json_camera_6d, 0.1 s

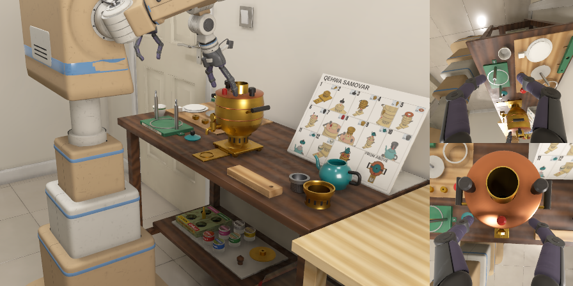R 30 -184 1607, 29 77 57, 58 33 -75, 102, tips 0 -60 146, 0 59 147. L -275 -368 2052, 12 98 13, 88 -16 45, 56, tips 0 37 146, 0 -36 147. Base. Camera 1392, 1 -94 -34
{"right": {"position": [0.030, -0.184, 1.607], "rotation": [0.760, -0.548, 0.350, 0.579, 0.327, -0.747], "gripper": 0.102, "thumb": [0.000, -0.060, 0.146], "index": [0.000, 0.059, 0.147]}, "left": {"position": [-0.275, -0.368, 2.052], "rotation": [-0.462, -0.060, 0.885, 0.879, -0.163, 0.448], "gripper": 0.056, "thumb": [0.000, 0.037, 0.146], "index": [0.000, -0.036, 0.147]}, "base": [0.000, 0.000, 0.000]}

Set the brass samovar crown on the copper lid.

{"right": {"position": [0.030, -0.192, 1.603], "rotation": [0.761, -0.547, 0.349, 0.578, 0.327, -0.747], "gripper": 0.102, "thumb": [0.000, -0.060, 0.146], "index": [0.000, 0.059, 0.146]}, "left": {"position": [-0.275, -0.368, 2.052], "rotation": [-0.462, -0.061, 0.885, 0.879, -0.163, 0.448], "gripper": 0.056, "thumb": [0.000, 0.037, 0.146], "index": [0.000, -0.035, 0.147]}, "base": [0.000, 0.000, 0.000]}
